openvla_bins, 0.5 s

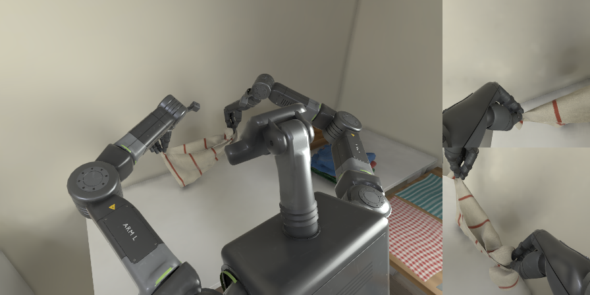R 46 -79 1021, -3 83 56, -83 -33 45, 0, tips 13 42 124, 21 52 126, 3 51 125, -13 47 122, -28 49 109. L -208 3 907, -2 82 57, 70 42 -58, 0, tips 14 -43 124, 21 -51 126, 5 -50 125, -12 -47 122, -28 -49 109. Base. Camera 675, -5 -86 -51

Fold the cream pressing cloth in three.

152 183 115 124 140 129 0 128 128 128 128 128 128 128 128 128 128 128 128 128 128 128 152 183 115 124 132 126 0 128 128 128 128 128 128 128 128 128 128 128 128 128 128 128 128 128 128
